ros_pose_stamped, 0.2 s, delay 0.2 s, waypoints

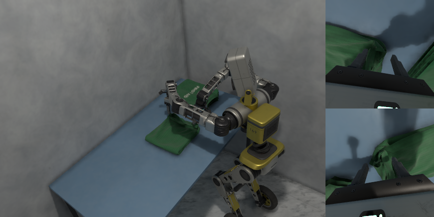R 367 118 77, 15 16 -98, -19 97 13, 67. L 577 165 77, -7 12 -99, 20 -97 -13, 67. Base. Camera -780 1134 1404, 66 -43 -61, -62 -77 -13
right_pose: {position: {x: 0.3668, y: 0.1183, z: 0.0765}, orientation: {x: -0.092, y: 0.990, z: 0.073, w: 0.081}}
right_gripper: {position: 0.0673}
left_pose: {position: {x: 0.5770, y: 0.1651, z: 0.0773}, orientation: {x: -0.993, y: -0.100, z: 0.030, w: 0.062}}
left_gripper: {position: 0.0669}
base: {forward: 0.0000, left: 0.0000, turn_left: 0.000}

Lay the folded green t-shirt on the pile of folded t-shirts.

right_pose: {position: {x: 0.3668, y: 0.1183, z: 0.0565}, orientation: {x: -0.094, y: 0.990, z: 0.074, w: 0.081}}
right_gripper: {position: 0.0723}
left_pose: {position: {x: 0.5770, y: 0.1651, z: 0.0573}, orientation: {x: -0.993, y: -0.101, z: 0.029, w: 0.061}}
left_gripper: {position: 0.0708}
base: {forward: 0.0011, left: 0.0000, turn_left: 0.000}
